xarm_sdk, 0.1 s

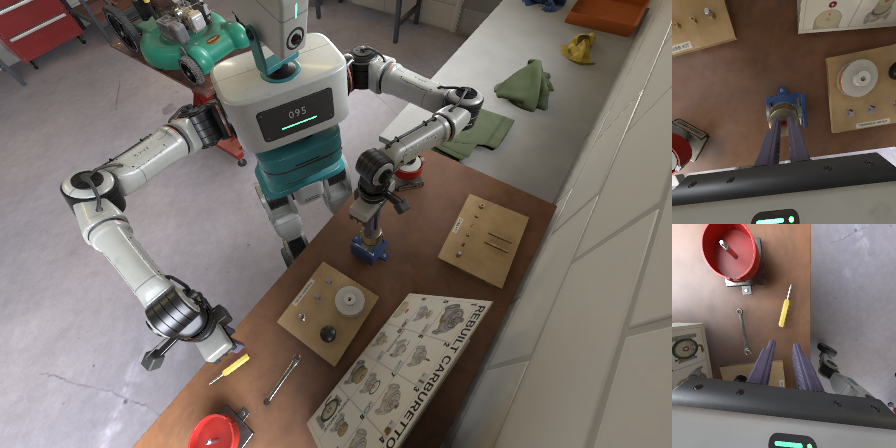R 545 -360 141, 0 0 -100, -96 -27 0, 32. L 421 72 121, 0 0 -100, 46 -89 0, 14. Base. Camera 782 -146 864, -49 16 -86, 42 90 -7
right.set_servo_cartesian([545.2, -359.9, 141.4, 179.9, 0.0, -74.2])
right.set_gripper_position(210)
left.set_servo_cartesian([420.8, 72.0, 120.5, -180.0, -0.1, 27.4])
left.set_gripper_position(91)
base.move(0.0, 0.0, 0.0)

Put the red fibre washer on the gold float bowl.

left.set_servo_cartesian([420.7, 72.1, 119.5, -180.0, -0.2, 27.5])
left.set_gripper_position(192)
